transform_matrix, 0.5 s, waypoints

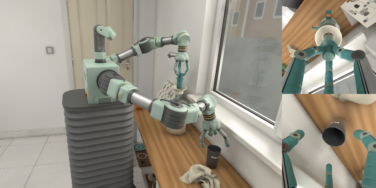R 564 -422 166, 34 -6 -94, -31 93 -17, 121, tips 0 -69 147, 59 34 147, -59 34 146. L 564 -11 446, 1 0 -100, 35 94 0, 23, tips 0 18 147, 17 -10 146, -19 -11 147. Base. Camera -133 -1144 740, 32 89 -32, 94 -34 2
right matrix: -0.889 -0.310 0.336 0.564 -0.350 0.935 -0.063 -0.422 -0.294 -0.174 -0.940 0.166; gripper: 0.121; thumb: 0.000 -0.069 0.147; index: 0.059 0.034 0.147; middle: -0.059 0.034 0.146
left matrix: -0.938 0.347 0.006 0.564 0.347 0.938 -0.004 -0.011 -0.007 -0.002 -1.000 0.446; gripper: 0.023; thumb: 0.000 0.018 0.147; index: 0.017 -0.010 0.146; middle: -0.019 -0.011 0.147
base: 0.000 0.000 0.000

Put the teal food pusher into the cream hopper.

right matrix: -0.889 -0.312 0.335 0.564 -0.351 0.934 -0.063 -0.423 -0.294 -0.174 -0.940 0.165; index: 0.060 0.035 0.147
left matrix: -0.937 0.348 0.017 0.562 0.348 0.938 -0.006 -0.011 -0.018 0.000 -1.000 0.420; gripper: 0.008; thumb: 0.000 0.009 0.143; index: 0.006 -0.004 0.141; middle: -0.007 -0.003 0.141
